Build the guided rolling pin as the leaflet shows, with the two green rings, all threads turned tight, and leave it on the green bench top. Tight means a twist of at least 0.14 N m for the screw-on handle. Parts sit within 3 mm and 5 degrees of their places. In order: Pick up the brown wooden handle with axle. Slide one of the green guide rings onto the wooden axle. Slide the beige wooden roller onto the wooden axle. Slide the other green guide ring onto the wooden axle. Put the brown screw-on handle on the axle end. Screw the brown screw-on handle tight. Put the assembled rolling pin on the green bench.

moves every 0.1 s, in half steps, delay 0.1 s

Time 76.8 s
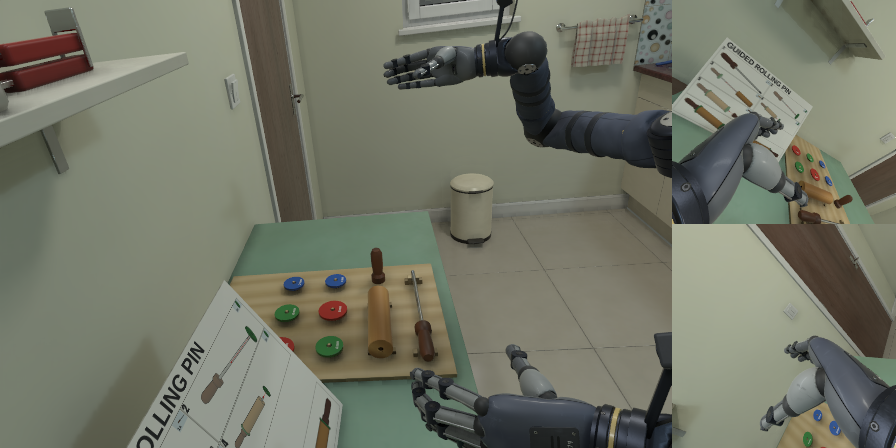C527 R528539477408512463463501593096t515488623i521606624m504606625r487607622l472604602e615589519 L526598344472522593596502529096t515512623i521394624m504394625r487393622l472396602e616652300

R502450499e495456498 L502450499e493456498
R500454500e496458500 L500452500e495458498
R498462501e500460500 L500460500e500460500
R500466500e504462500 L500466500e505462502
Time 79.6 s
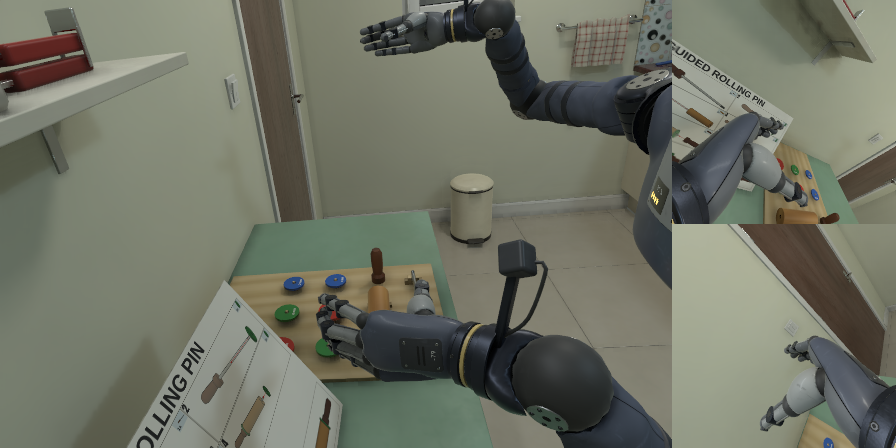C527 R517525491405512472472501596096t515488623i521606624m504606625r487607622l472604602e608573525 L503584359481522596598502520096t515512623i521394624m504394625r487393622l472396602e588636307

Li501500500r500508501l500501501
Li502500500m501500500r500538496l502520507
Lm502500500r502563471l505552498
Li502500500r502553451l507562471
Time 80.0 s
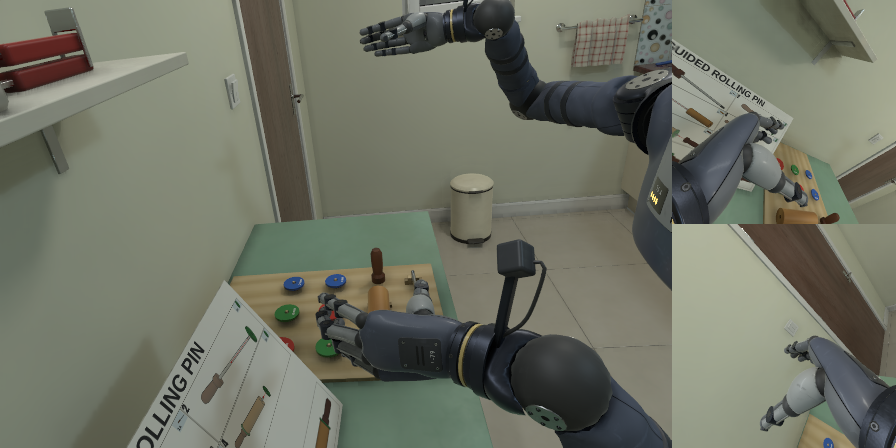C527 R516525492405512472472501596096t515488623i521606624m504606625r487607622l472604602e608573525 L502584359481522596598502519096t515512623i522395624m504394625r487408623l472401605e588636307

Lr502525452l505540452
Ll502513464
Lr501500491l500500483
hold
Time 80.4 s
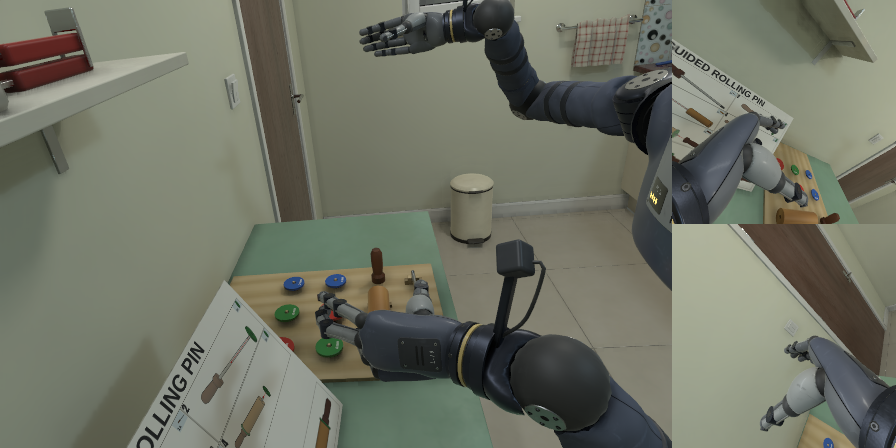C527 R516525492405512472472501596096t515488623i521606624m504606625r487607622l472604602e608573525 L502584359481522596598502520096t515512623i524395624m506394625r490460568l478462564e588636307

Lr500500499l500499497
Ri501500500r500492501l500499501
Ri502500500m501500500r500462496l502480507
Rm502500500r502437471l505448498
Ri502500500m502500500r502447450l507438471
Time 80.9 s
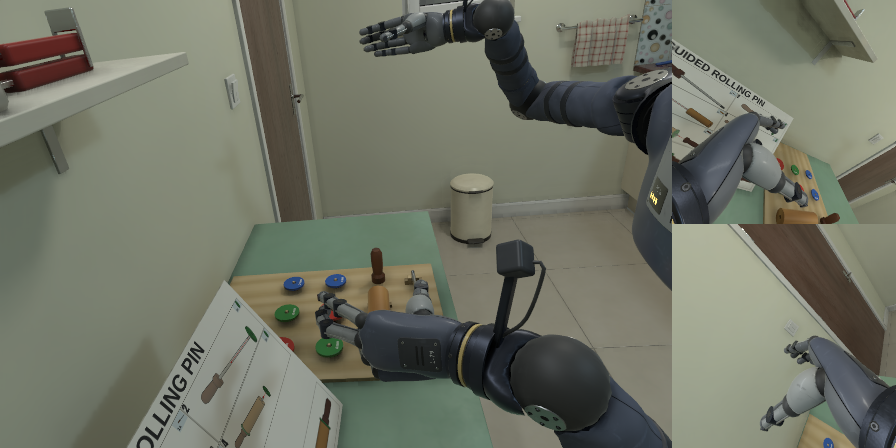C527 R516525492405512472472501596096t515488623i522605624m504606625r487592623l472599605e608573525 L502584359481522596598502519096t515512623i524395624m506394625r490460567l478461560e588636307

Rr502475452l505460452 Ll501500500
Rr501496474l502487464
Rl500500483
Rr500500498
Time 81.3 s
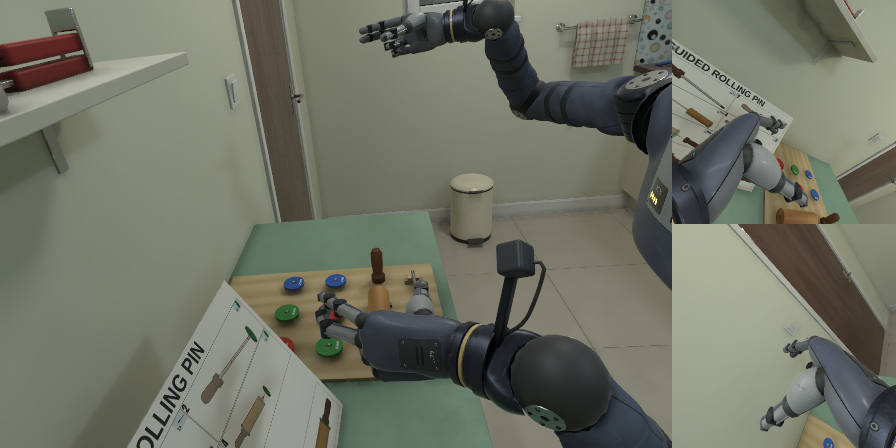C527 R516525492405512472472501596096t515488623i524605624m506606625r490540569l479538565e608573525 L502584359481522596598502519096t515512623i524395624m506394625r490460567l479461560e587636307

R498500501r500500498l500501497
R490502502501500497500
R476510505504498494500e485508495
R460516507506496489500e470516488
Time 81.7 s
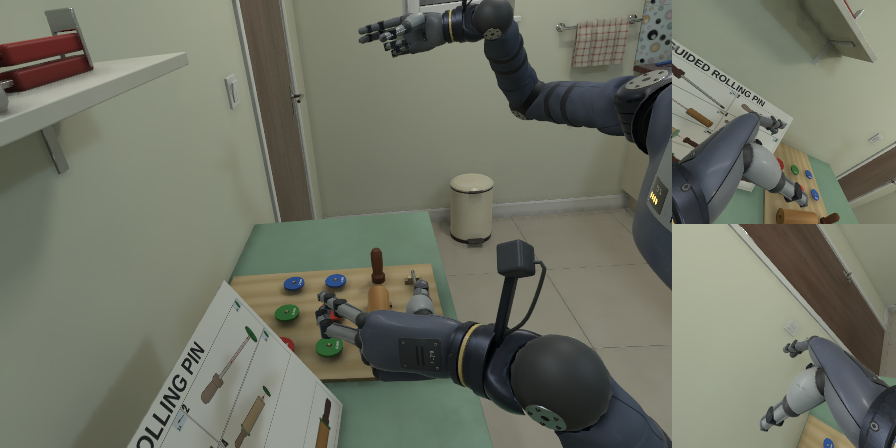C527 R515525492405513472472501596096t515488623i524605624m506606625r490540566l478539560e607574525 L502584359481522596598502519096t515512623i524395624m506394625r490460567l479461560e588636307

R442526510511494483500e457524482
R426538509514492480500e448526475
R412554506517488476500e440530467
R400568498519484471500e432534458
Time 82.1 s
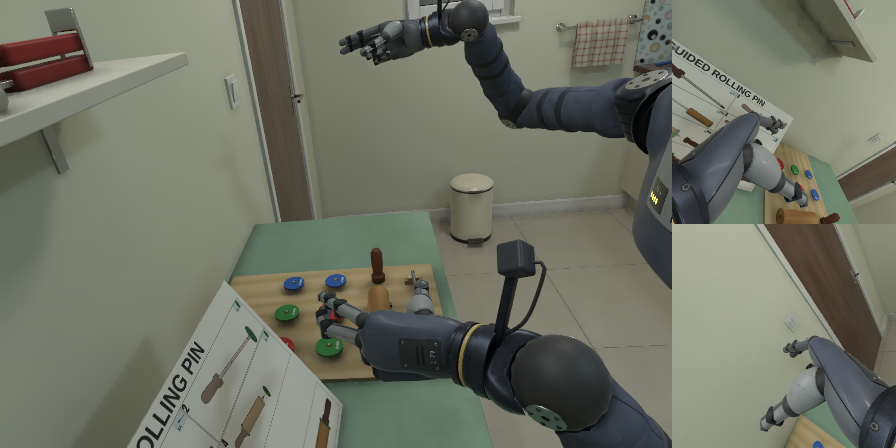C527 R506530493408523470468498595096t515488623i524605624m506606625r490540566l478539560e598578521 L502584359480522596598502520096t515512623i524395624m506394625r490460567l479461560e588636307

R393584490522482468500e427534449
R391602478524478467500e428538440
R391618463527474464500e428540431
R398630447529470463500e430536424
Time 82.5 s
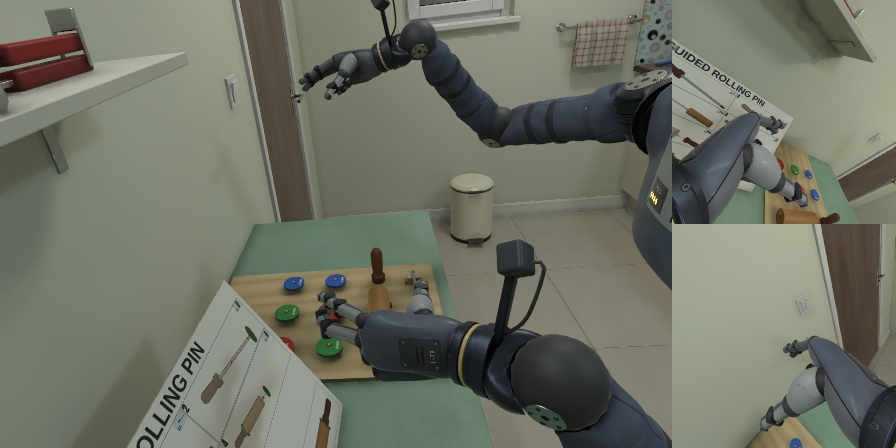C527 R481550491422551463453492588096t515488623i524605624m506606625r490540566l478539560e583585510 L502584359480522596598502520096t515512623i524395624m506394625r490460567l479461560e588636307

R408638433529466465500e437536419
R422642421529462465500e444534416
R436642411528460468500e451528416
R451634407527460470500e458524418
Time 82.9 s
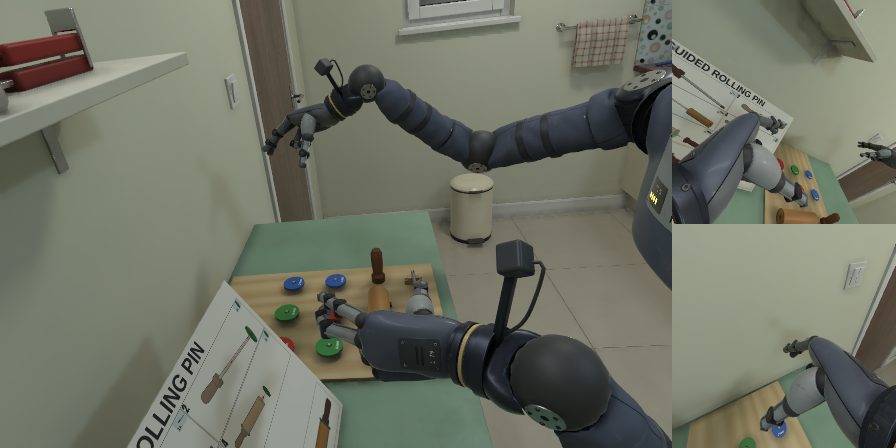C527 R462581477451577460429491570096t515488623i524605624m506606625r490540566l478539560e569593493 L502584359480522596598502520096t515512623i524395624m506394625r490460567l479461560e588636307

R467622410525462475500e466522423
R480606415522464479500e474516433
R491588426519468482500e480510443
R497568441514474486500e486508454
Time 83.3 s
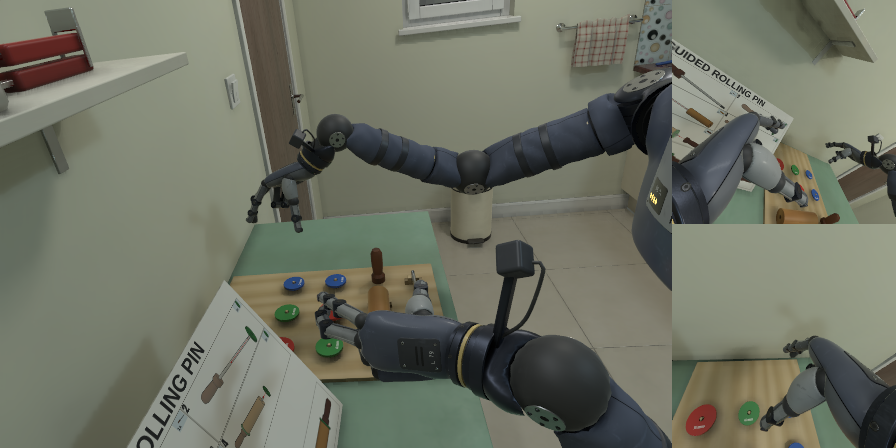C527 R456608458479591465411496545096t515488623i524605624m506606625r490540566l478539560e561597476 L502584359480522596598502520096t515512623i524395624m506394625r490460567l479461560e587636307

R499548460510482492500e492508469
R502526478505492496500
R502508493
R501500497500500500500
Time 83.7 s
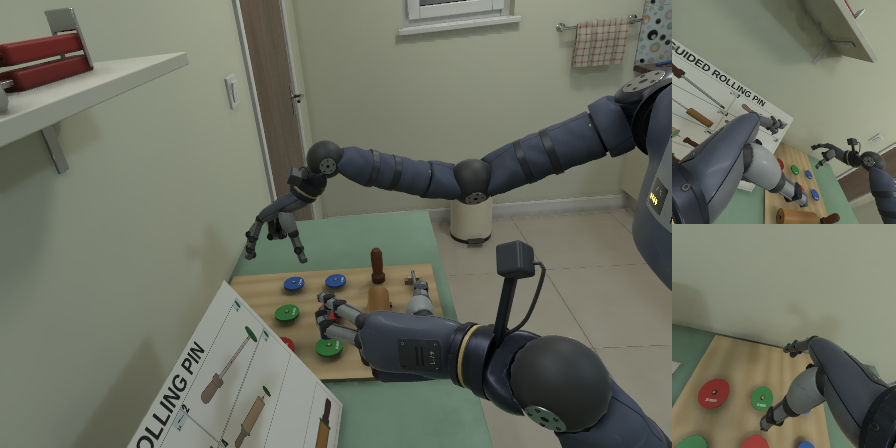C527 R456619448490595471405500531096t515488623i524605624m506606625r490540566l478539560e559598469 L502584359481522596598502520096t515512623i524395624m506394625r490460567l479461560e587636307

R500498500
hold
L501502502t500495501i500508501m500505500
L503506507496500500500t500488501i500515501m500512500
L508510514489500500500t500488501i500514500m500512500
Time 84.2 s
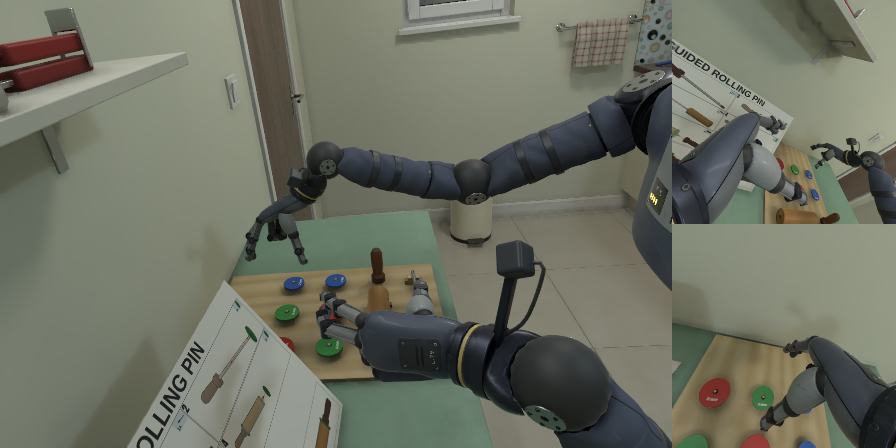C527 R456619448490595471405500531096t515488623i524605624m506606625r490540566l478539560e559598469 L502584359481522596598502519096t515509624i524400625m506397625r490460567l479461560e588636307

L512518525481500501500t500487500i500511500m500512500
L516528537475500501500t500488500i500512500m500512500
L520536546468500501500t500487500i500513500m500512500
L522540552465502503500t500488500i500506500m500512500
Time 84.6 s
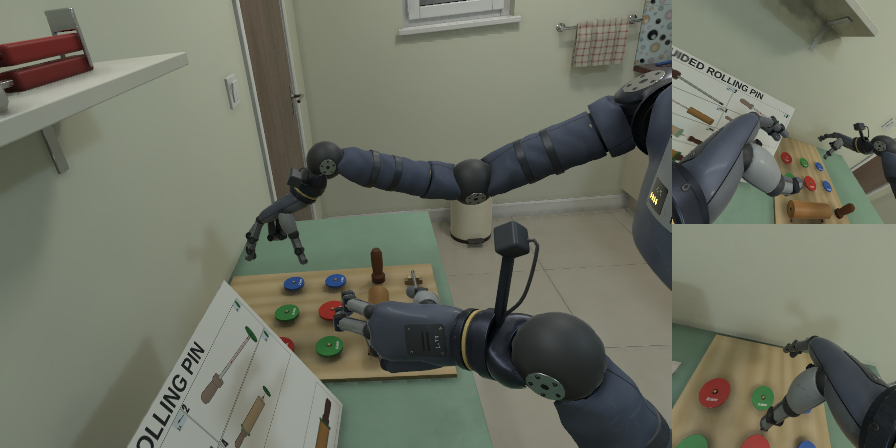C527 R456619448490595471405500531096t515488623i524605624m506606625r490540566l478539560e559598469 L505590366480537591598505519062t515492624i524418625m506414625r490460567l479461560e587636306

L523540553462502502500t500496500i500505500m500505500
L523542555462500502500t500497500m500505500
L523542555462500502500t500497500
L523544555462500502500t500498500m500502500
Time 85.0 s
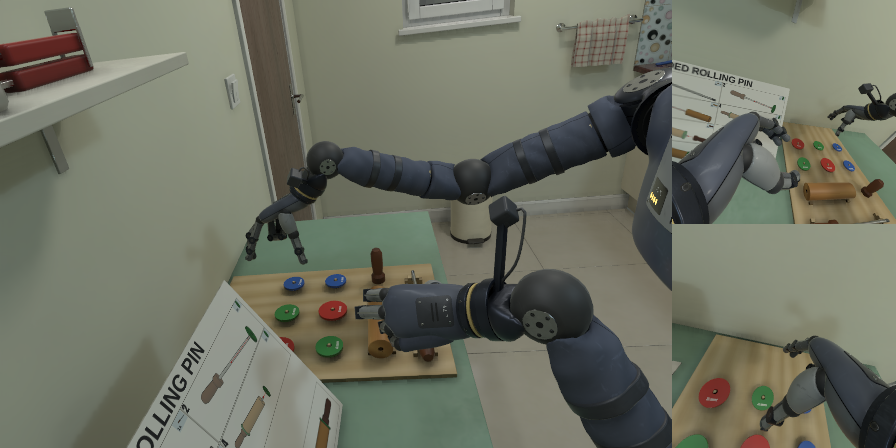C527 R456619448490595471405500532096t515488623i524605624m506606625r490540566l478539560e559598469 L510600377480560577598512516046t515485624i524424625m506422625r490460567l479461560e584635307

L522542556462500502500t500491499i499505499m500504499r500500498l500500498
L522542556462500502500t500498500i500501500m500502500r500500499l500500499
L523544555462502502500t500501500i500499500m501500500l500500501
L523544555462502502500t500503500r500500501l500500501
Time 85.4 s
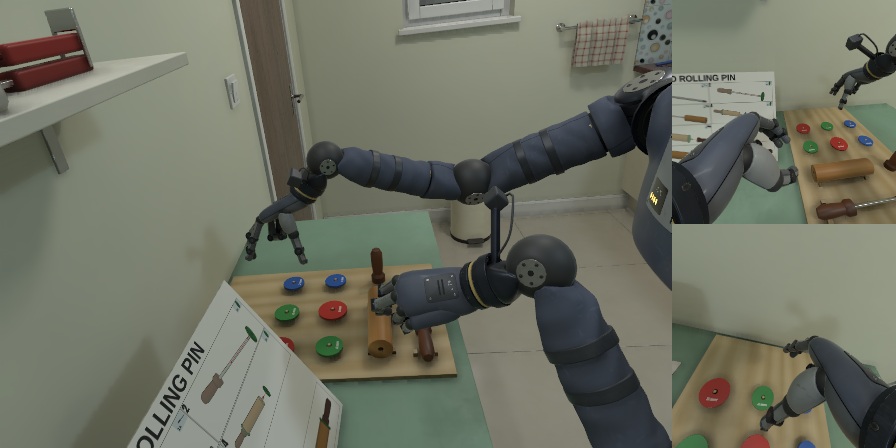C527 R456619448490595471405500532096t515488623i524605624m506606625r490540566l478539560e559598469 L515610388479579557598517512038t515479624i524427625m506426625r490460565l479461559e578635314

L524544557462500502500m500499500
L522544558462500502500
L522544558461500500500
L522546558461502500500
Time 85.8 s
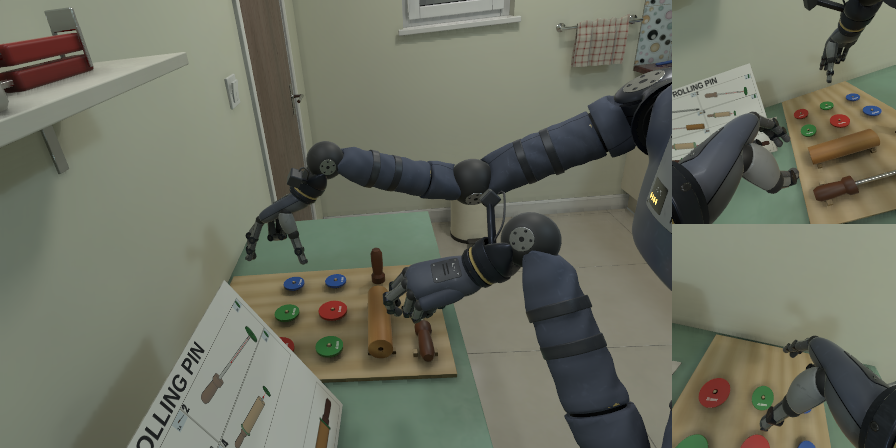C527 R456619448490595471405500532096t515488623i524605624m506606625r490540566l478539560e559598469 L520621400478592532598521506042t515482624i524425625m506425625r490460566l478461560e572635325

L524546557462502502500
L523546555464500501500
L521548550468500501500
L517552543473502502500e496494540
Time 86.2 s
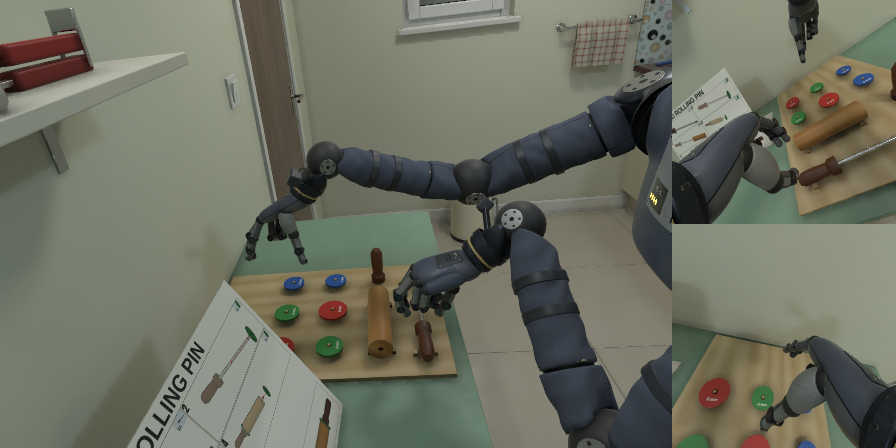C527 R456619448490595471405500532096t515488623i524605624m506606625r490540566l478539560e559598469 L524631411478597505598522500042t515482624i524425625m506425625r490460566l478461560e568633339

L512550530481502501500e500496523
L507544519487500501500
L505534509
L503522503
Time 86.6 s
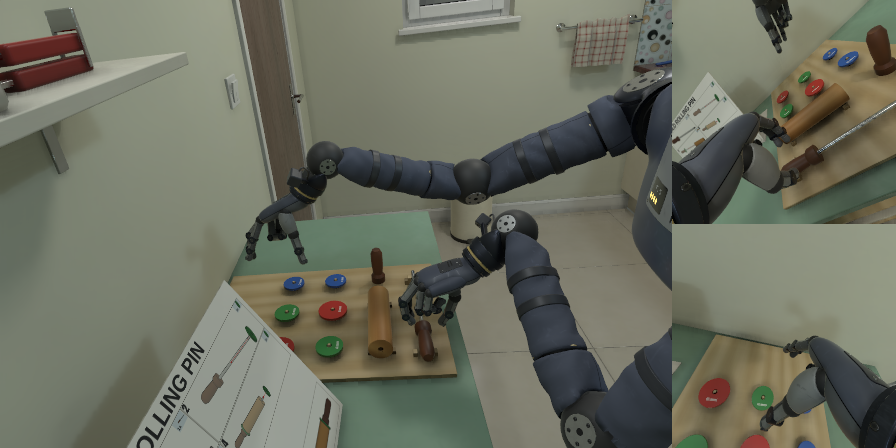C527 R456619448490595471405500532096t515488623i524605624m506606625r490540566l478539560e559598469 L526640416477597493597523497042t515482624i524425625m506425625r490460566l478461560e569632345

hold
L499502498
hold
hold
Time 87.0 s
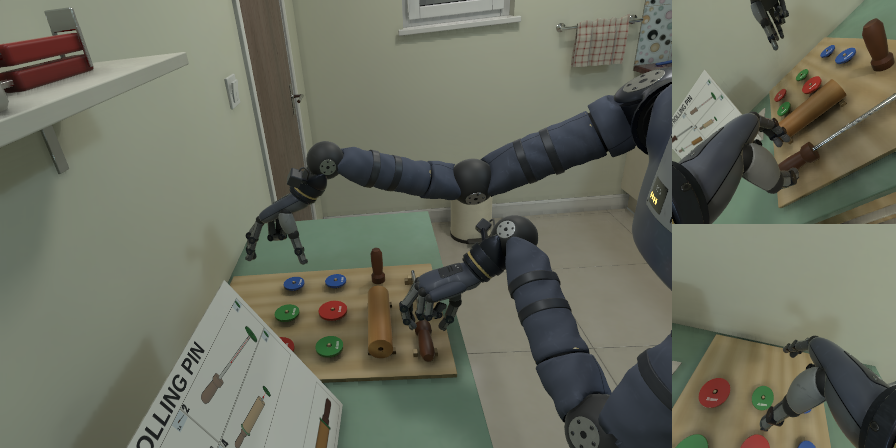C527 R456619448490595471405500532096t515488623i524605624m506606625r490540566l478539560e559598469 L527643416477597492597523496042t515482624i524425625m506425625r490460566l478461560e570633345

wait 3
L500504500
L498510501499500498500
L496518500
L494524500
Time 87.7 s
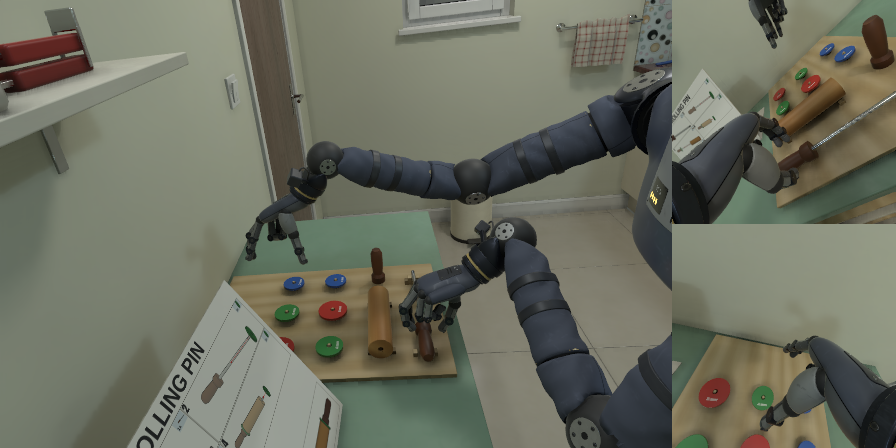C527 R456619448490595471405500532096t515488623i524605624m506606625r490540566l478539560e559598469 L526645416478597492597522496042t515482624i524425625m506425625r490460566l478461560e570633345

L494528500
L494526500t500496500i500504500m500504500
L496520500t500495500i500505500m500505500
L498514501m500505500
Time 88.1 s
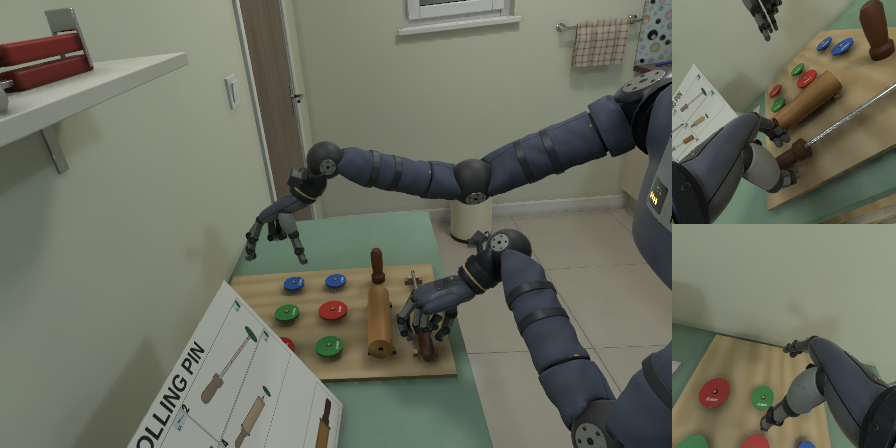C527 R456619448490595471405500532096t515488623i524605624m506606625r490540566l478539560e559598469 L525650417478597492598522496038t515480624i524427625m506427625r490460566l478461560e571634343

L498506501t500496500i500505500m500505500
Lt500497500i500505500m500505500
Lt500497500i500505500m500505500
Lt500497500i500505500m500505500
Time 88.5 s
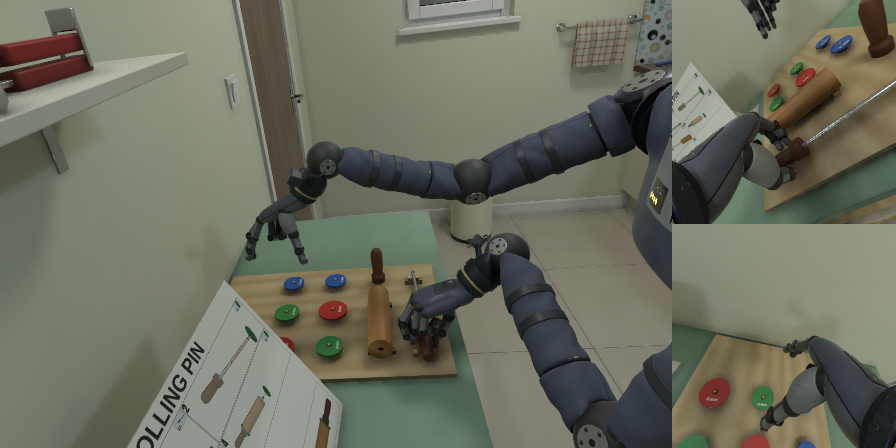C527 R456619448490595471405500532096t515488623i524605624m506606625r490540566l478539560e559598469 L525652417478597492598522496027t515475624i524433625m506433625r490460566l478461560e572634343

Lt500497500i500505500m500505500
Lt500496500i500505500m500505500
Lt500501500i500505500m501500500
Lt500496499i500502499m500502499
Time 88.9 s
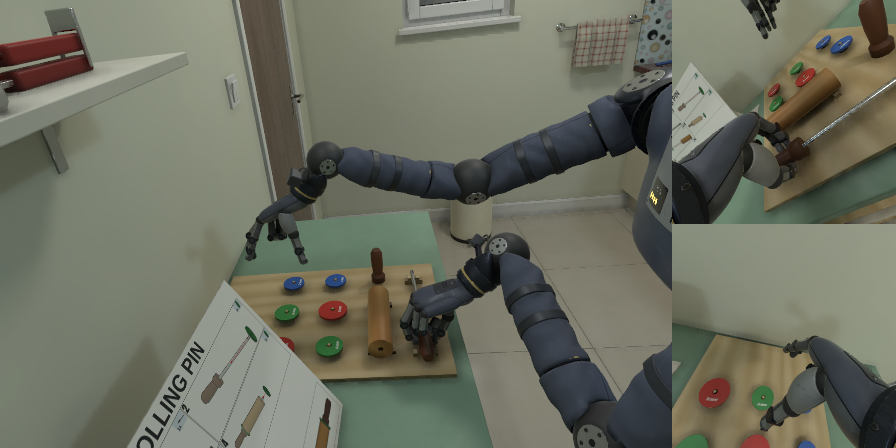C527 R456619448490595471405500532096t515488623i524605624m506606625r490540566l478539560e559598469 L525652417478597492597522496021t515474625i524438626m506438626r490460566l478461560e572634343

Lt501488497i499504498m500505498r500500497l501500498
Lt501480494i498506497m499508496
Rt500504501i500493501m500496500 Li498508498r500500497l501500497
R500510500t500512501i500485501m500488500 L500494500m499509497r500500497
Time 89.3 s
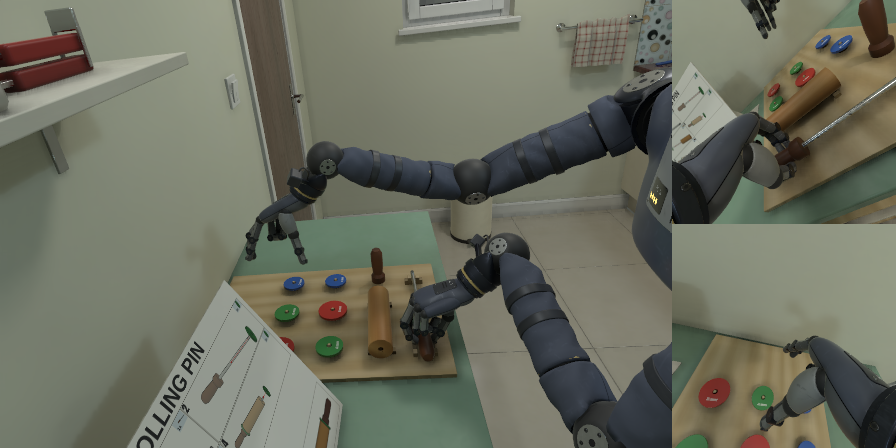C527 R456619448490595471405500531096t515488623i524605624m506606625r490540566l478539560e559598469 L525652417478597492598522496019t515472624i524439625m506438625r490460564l479461558e572634343

R500522500i500486500m500488500 L500488500i499509497r500500497l501500497
R503540501t500512500i500495500m500488500 L500478500r500500497
R501554502t500505500i500497500m500495500 L500472500502500499500m500509496r500500497l500500498e488494502
R501568504t500505500m500495500 L501472497508498499500t502482495r500499497l500500498e492496495
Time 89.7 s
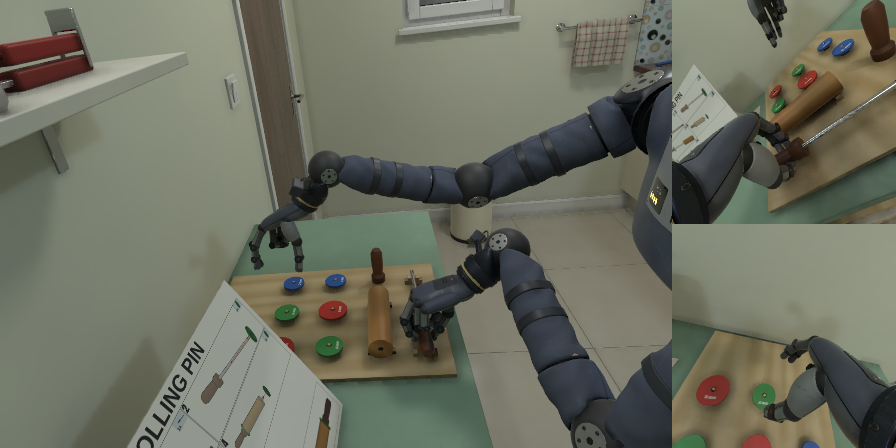C527 R456626448490595471405500531074t515502624i524591625m506592625r490540566l478539560e560600469 L525649417478597492598522496018t515472624i523439625m506438625r490460560l479461555e571634343

R501572502t500505500i500495500m500499500 L502474493515498501500
R501564502t500502500i500499500m500498500 L504482488522496502500r500499498l500499498
R501548502 L505490485529496502500
R503532501 L504494483535496502500
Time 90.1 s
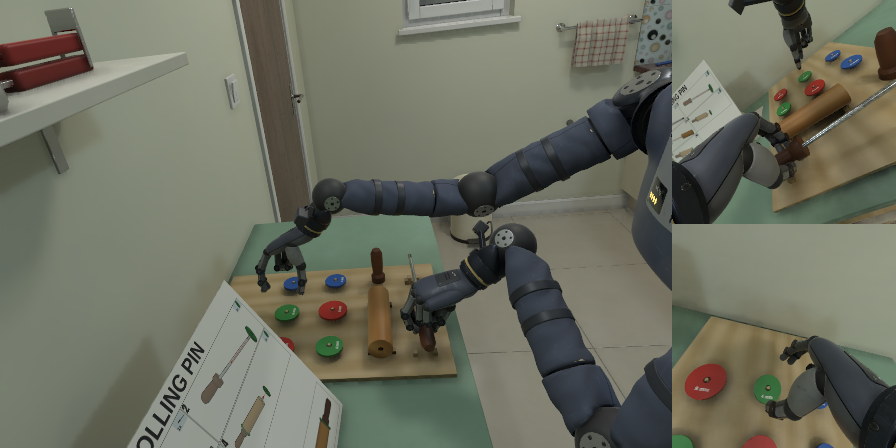C527 R456640449491595471405500531067t515506624i524587625m506589625r490540566l478539560e563605467 L525644415477597505597523501018t515472624i523439625m506438625r490459557l479460552e571634341

R502520499 L504496483537494503500r500499499l500499499
L506498483536494503500
R500502500 L506498483536496503500e532510445
L504498483536496503500r499498499l500499499e534508444
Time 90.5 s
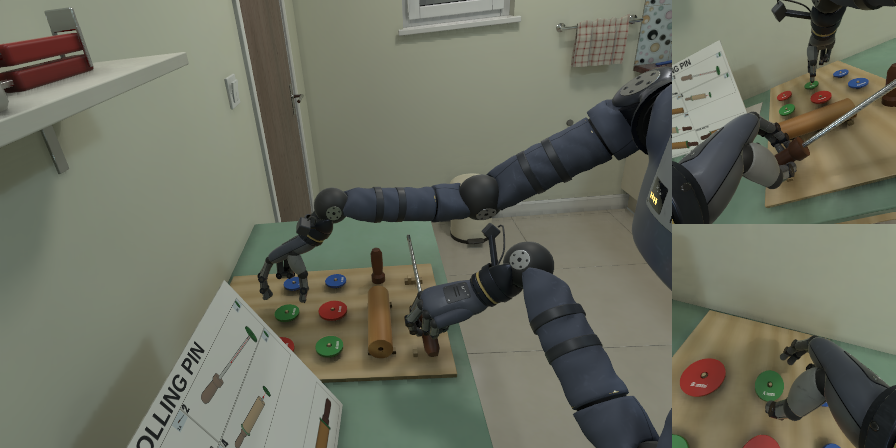C527 R456644449490595471405500531067t515506624i524588625m506589625r490540566l478539560e563606467 L526643413475592530597523511018t515472624i523439625m506438625r490459556l478459551e579638331

L504500483536494503500e537508447
L506500483537494503500
L506500483537496503500
L507498484536496503500
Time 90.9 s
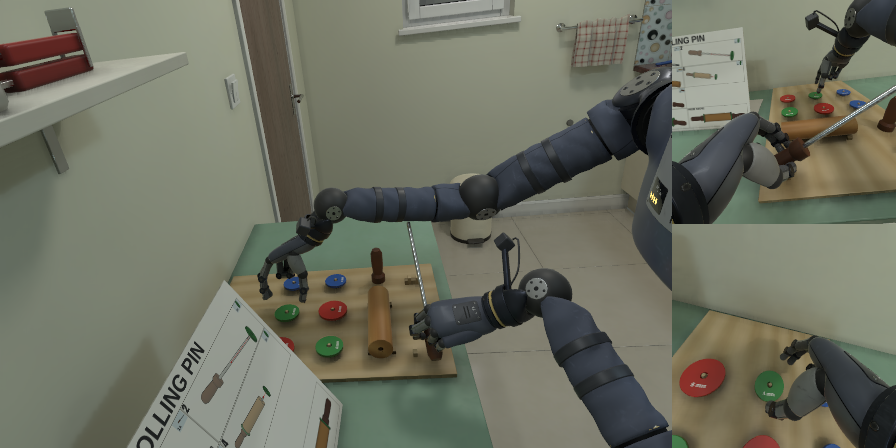C527 R456644449490595471405500531067t515506624i524588625m506589625r490540566l478539560e563606467 L527643410471580553596521521018t515472624i523439625m506439625r490457556l478458550e587640319

L505500485536494503500
L505500485537494503500
L507500484537496503500e546496463
L507500484536496503500e546496469
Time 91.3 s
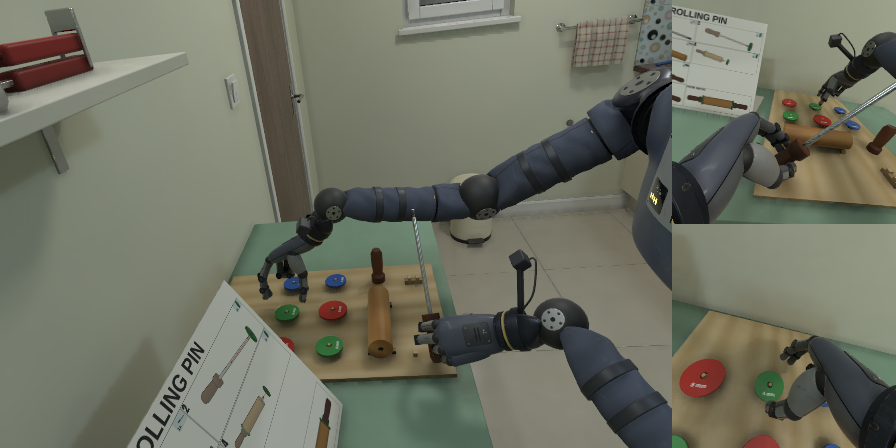C527 R456644449490595471405500531067t515506624i524588625m506589625r490540566l478539560e563606467 L528642408468565569594517529018t515472624i523439625m506439625r490457556l478458550e597640311

L505502485536494503500e552498480
L505502485537494503500e558500488
L505502485537494503500e561502498
L506502487536494503500e567504508
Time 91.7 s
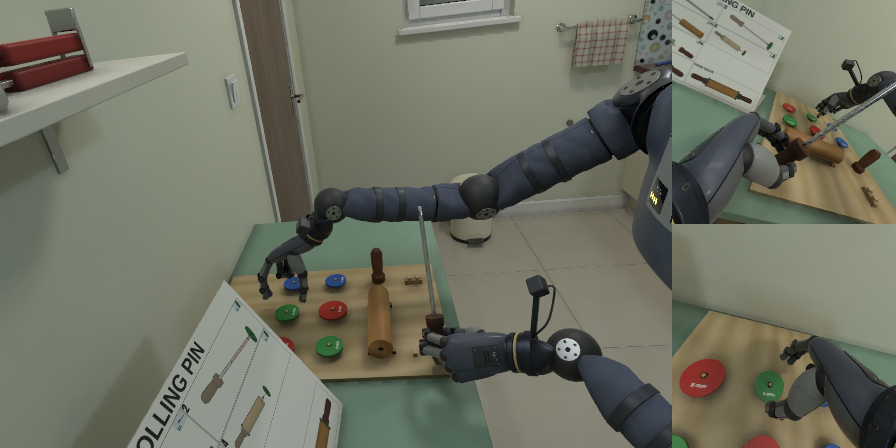C527 R456644449490595471405500531067t515506624i524588625m506589625r490540566l478539560e563606467 L529641405463540584593509537018t515472624i523439625m506439625r490457556l478458550e608639306

L504502488536496503500e573504521
L505502490531496503500e572504530
L505502492527496503500e566502539
L504500494520496503500e552502536
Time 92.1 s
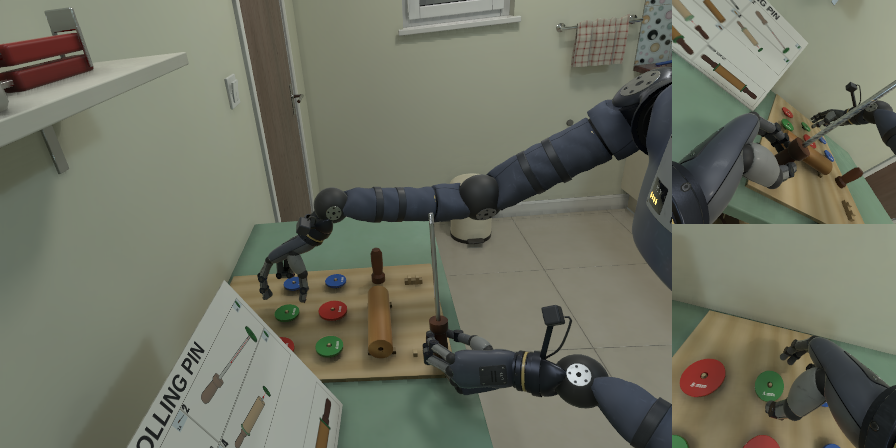C527 R456644449490595471405500531067t515506624i524588625m506589625r490540566l478539560e563606467 L530641402460517590591502541018t515472624i523439625m506439625r490457556l478458550e623640309

L502502495513498501500
hold
hold
L500498500
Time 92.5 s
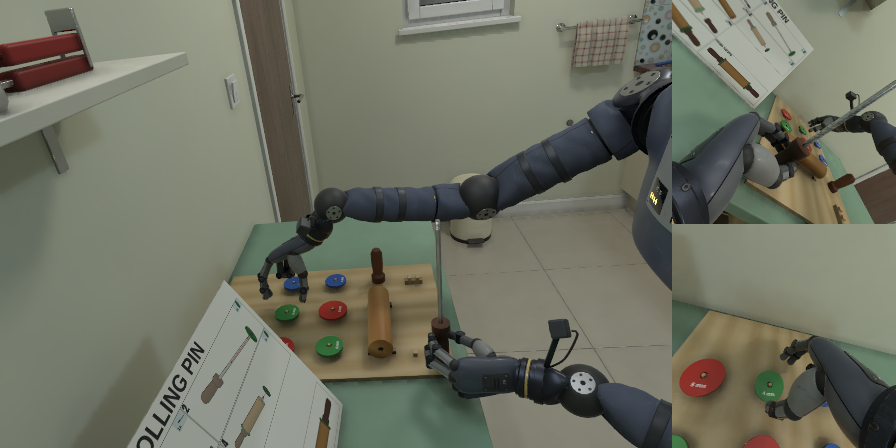C527 R456644449490595471405500531067t515506624i524588625m506589625r490540566l478539560e563606467 L530641402459510590591499542018t515472624i523439625m506439625r490457556l478458550e630640315

hold
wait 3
R499504498
R501510497
R500518494
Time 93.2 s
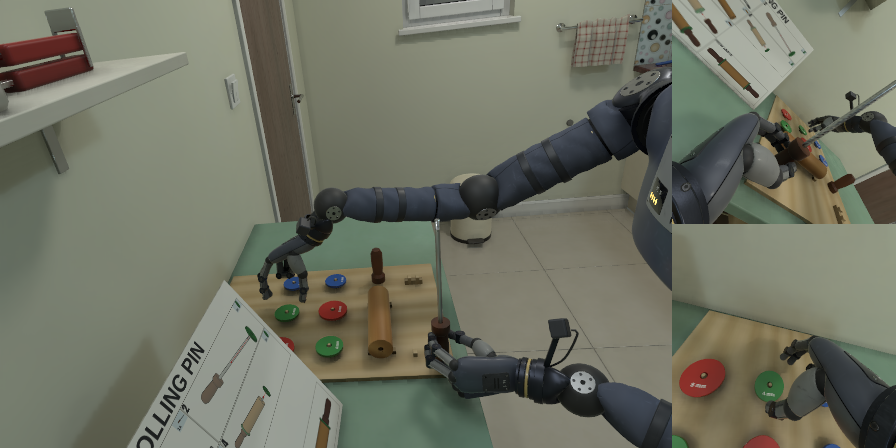C527 R456644449490595471405500532067t515506624i524588625m506589625r490540566l478539560e563606467 L530641402458510590591499542018t515472624i523439625m506439625r490457556l478458550e630640315

R497526493
R496530491
R498528490t500504500i500496500m500496500
R500520494t500505500i500495500m500495500
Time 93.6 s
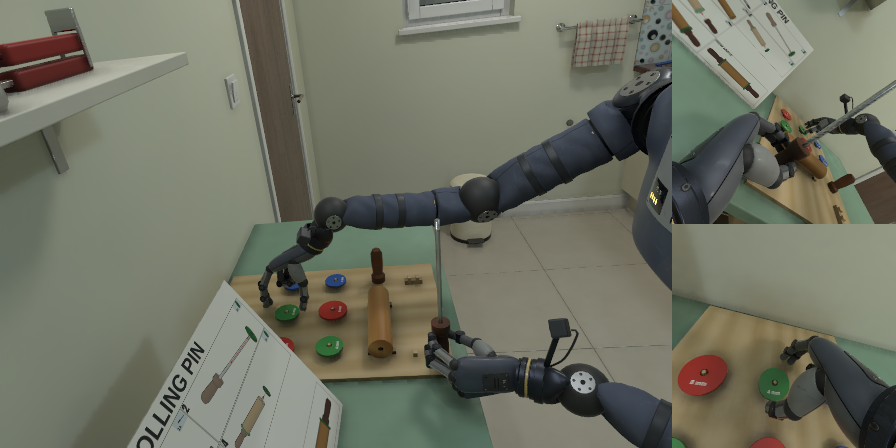C527 R455649447490595471405500531067t515506624i524588625m506589625r490540566l478539560e563607465 L530641402458510590591499542018t515472624i523439625m506439625r490457556l478458550e630640315

R499512498t500505500i500495500m500495500
R499506498t500505500i500495500m500495500
Rt500504500i500495500m500495500
Rt500499500i500495500m500495500
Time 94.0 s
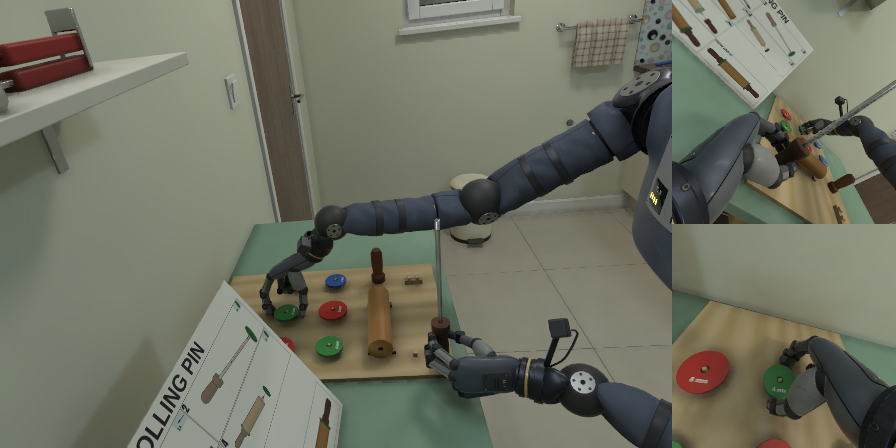C527 R455653446490595471405500531056t515511624i524582625m506583625r490540566l478539560e563607463 L530641402458510590591499542018t515472624i523439625m506439625r490457556l478458550e630640315

Rt500499500i500495500m500495500
Ri500495500m500495500
Ri500495500m500495500
Ri500495500m500495500
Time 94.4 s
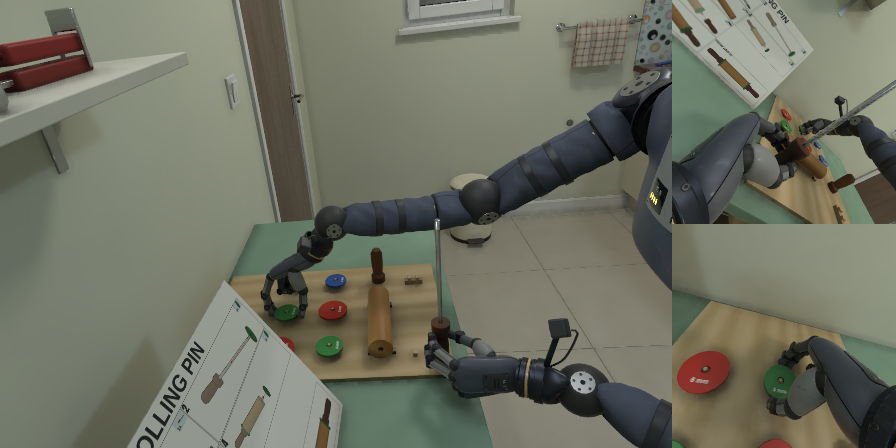C527 R455652446490595471405500531051t515510624i524576625m506576625r490540566l478539560e563607463 L530641402458510590591499542018t515472624i523439625m506439625r490457556l478458550e630640315

Rt500504500i500499500m500499500
Rt500509500i499499500m500499499r500501498l501500498
Rr500500497
Ri499496499m500497499r500500497l501500497
R500494500m500496499r500500497
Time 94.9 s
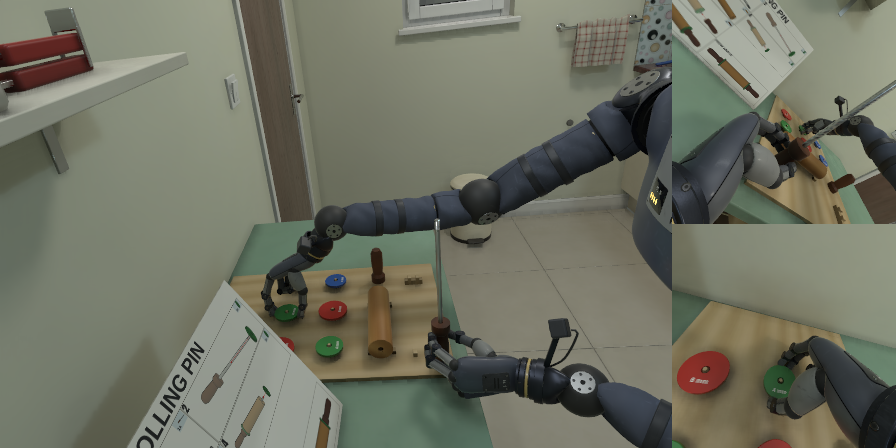C527 R455652446490595471405500531048t515512625i523575626m506576625r490540564l479539558e563607463 L530641402458510590591499542018t515472624i523439625m506439625r490457556l478458550e630640315

R502488499r500500497l500500498 L502500499497500497500
R506476498l500501498 L501498497494500496500
R511466496500498500500 L502498495492500495500t503481495i499507498
R522452490500494500500r500501498l500501498 L503502497488500492500
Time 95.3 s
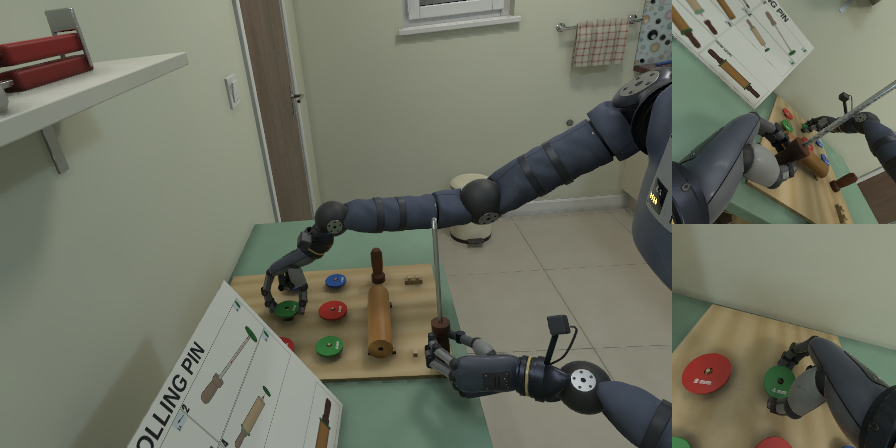C527 R456649446490595471405500531048t515511625i523574625m506575625r490540561l479540555e563608464 L530641401459513590591499542018t515472624i523439625m506439625r490457556l478458550e628640312

R537442484500490500500 L506502498486500492500
R552434478500488500500 L506504498489500494500
R563428474497486499500 L503506497492500495500
R569426467497484499500 L502506499
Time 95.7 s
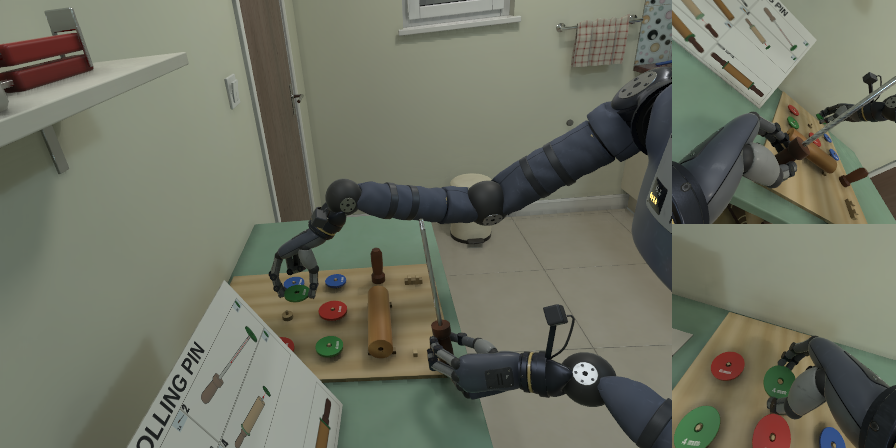C527 R463638443491595471403499526048t515511625i523574625m506575625r490541559l478540554e567611469 L531642401459522589591497542018t516472624i523439625m506438625r490457556l478458550e622639307

R569426467499484498500e517504528 L500506500
R571426466499484498500 L500506500
R571426466499484498500
R569426469499484498500
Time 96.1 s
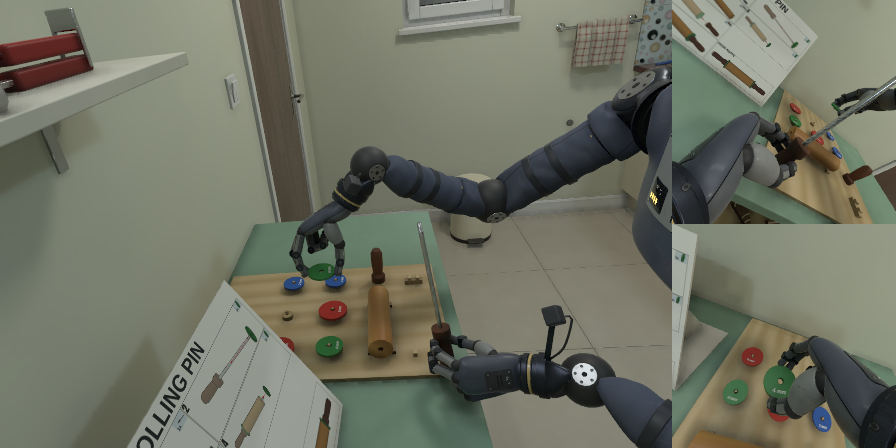C527 R480620435495595469401499513048t515511625i523574625m506575625r490541559l478540554e571613474 L531644401460524588591497542018t516472624i523439625m506438625r490457556l478458550e622639306

R569424467499484498500
R569424467499484498500
R569426467499482498500
R569426467500482500500
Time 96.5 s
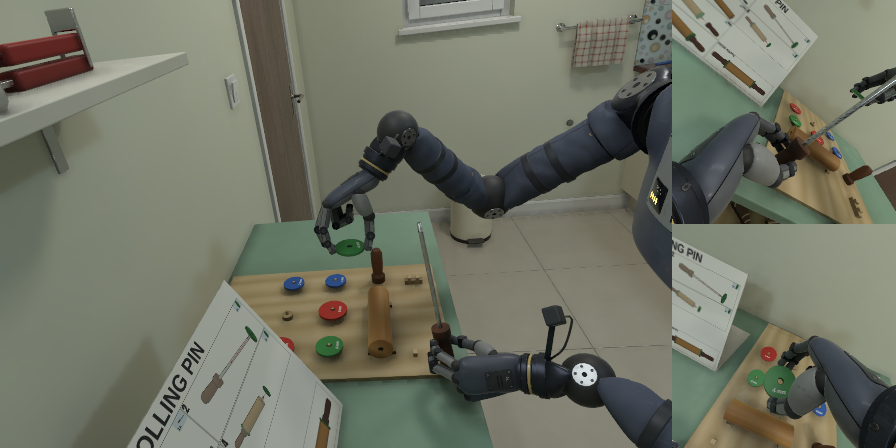C527 R493606429498595469400499504048t515511625i523574625m506575625r490541559l478540554e571612477 L531644401460524588591497542018t516472624i523439625m506438625r490457556l478458550e622639306

R569424467500484500500e479464512
R569428467501486497500e477442535
R568434470499486498500e481432546
R568446470499488498500e487436544 Lt501482494i499508497m500508497
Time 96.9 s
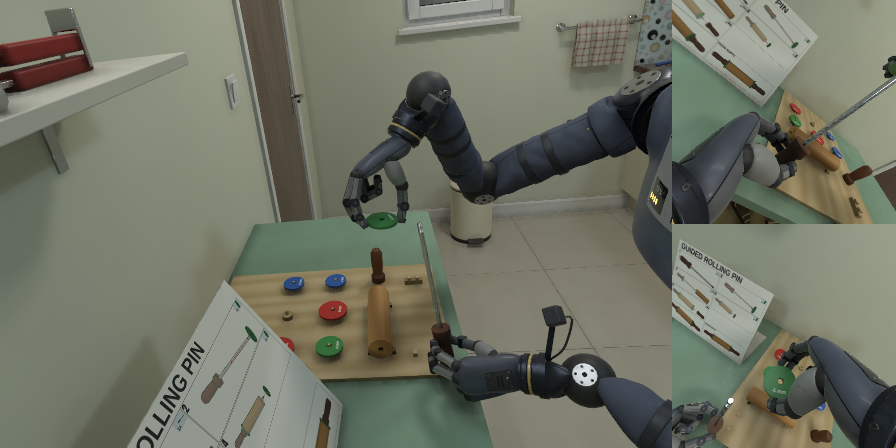C527 R510588421502595470400499491048t515511625i523574625m506575625r490541559l478540554e567604480 L531644400460524588591497542018t516472624i523439625m506438625r490457556l478458550e622639306

R566460470499490498500e492446535
R558478473e497458527
R549490477e500468522
R536496482e500476517
